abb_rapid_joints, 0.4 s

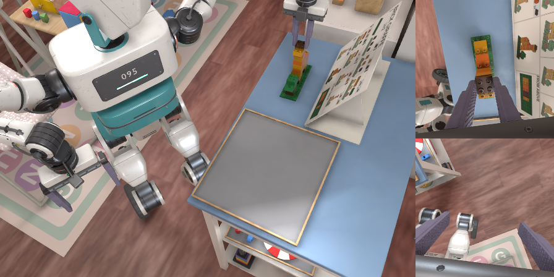R joints -25 135 41 117 129 -79 48, 369 -241 990, 0 0 -100, 0 -100 0, 128. L joints 61 123 -54 108 -72 95 -67, 210 579 956, 0 0 -100, 84 55 0, 31. Torso joints 269. Camera 932 -99 1829, -53 20 -82, 50 86 -11
T_ROB_R: MoveAbsJ [-24.8,135.0,40.9,116.6,129.1,-78.7,48.1], vmax, fine, tool0;
T_ROB_R: g_MoveTo 128.0;
T_ROB_L: MoveAbsJ [61.2,123.2,-54.1,107.8,-72.1,95.4,-66.5], vmax, fine, tool0;
T_ROB_L: g_MoveTo 30.6;
Set_torso [269.5];

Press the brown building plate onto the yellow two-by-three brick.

T_ROB_R: MoveAbsJ [-24.9,135.2,41.0,116.5,129.3,-78.8,48.2], vmax, fine, tool0;
T_ROB_L: MoveAbsJ [61.5,123.5,-56.3,108.4,-72.6,93.6,-66.8], vmax, fine, tool0;
T_ROB_L: g_MoveTo 20.6;
